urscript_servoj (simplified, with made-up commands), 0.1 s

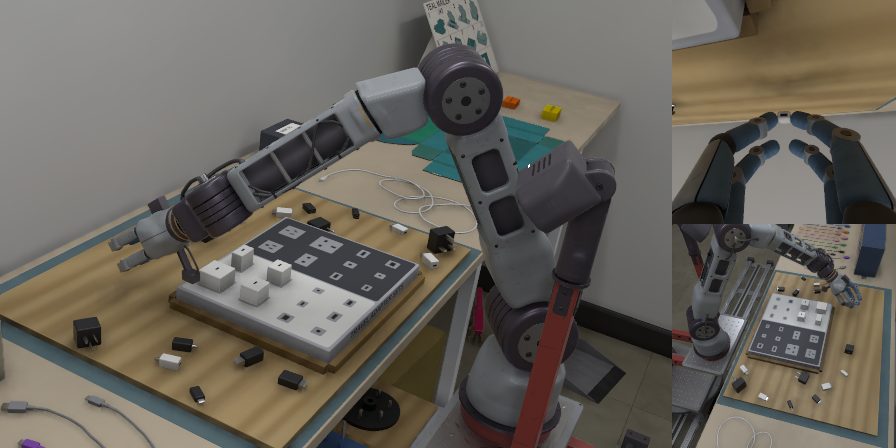R joints -35 21 107 -73 33 11, 932 262 82, 76 -11 -64, 15 99 0, 13, tips 18 -14 147, 18 15 147, -18 13 146, -18 -13 146. Torso joints 243. Base. Camera 108 1214 789, 39 -81 -45, -87 -48 11
servoj([-0.6034, 0.3744, 1.8634, -1.2782, 0.5801, 0.2006])
rq_move(229)
set_thumb([0.018, -0.014, 0.147])
set_index([0.018, 0.015, 0.147])
set_middle([-0.018, 0.013, 0.146])
set_ring([-0.018, -0.013, 0.146])
set_torso([0.243])
set_base([0.000, 0.000, 0.0000])

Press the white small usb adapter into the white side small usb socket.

servoj([-0.6448, 0.3691, 1.7168, -0.9283, 0.8744, 0.0650])
rq_move(234)
set_thumb([0.018, -0.013, 0.147])
set_index([0.018, 0.014, 0.146])
set_middle([-0.018, 0.013, 0.147])
set_ring([-0.018, -0.014, 0.146])
